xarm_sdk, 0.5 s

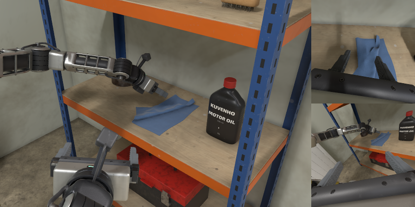R 421 -48 851, 1 96 -28, 99 -4 -12, 110. L 585 549 644, 66 37 -65, 49 -87 -1, 64. Camera 491 -479 1220, 7 85 -52, 100 -8 0
right.set_servo_cartesian([420.8, -48.0, 850.8, -157.0, -72.2, 65.5])
right.set_gripper_position(850)
left.set_servo_cartesian([585.5, 549.4, 644.2, -179.3, -49.2, 28.7])
left.set_gripper_position(491)

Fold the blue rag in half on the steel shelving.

right.set_servo_cartesian([420.8, -47.9, 850.5, -157.2, -72.1, 65.6])
left.set_servo_cartesian([507.7, 559.0, 612.9, -179.8, -47.1, 23.5])
